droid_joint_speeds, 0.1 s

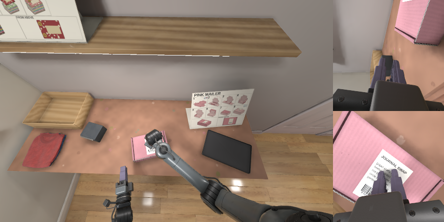R joints 7 -6 -35 89 14 -83 -24, 456 25 89, 22 13 -97, 70 -71 6, 14. L joints -17 42 -65 113 67 -6 -70, 327 202 140, 97 -2 -25, -25 2 -97, 14. Torso joints 742. Base. Camera 224 -18 878, 47 -13 -87, -27 -96 0

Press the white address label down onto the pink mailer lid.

[-0.16, 0.18, -0.21, 0.35, 0.10, -0.12, 0.10, 0.85, 0.00, 0.00, 0.00, 0.00, 0.00, 0.00, 0.00, 0.85, 0.001, 0.000, 0.000, 0.00]
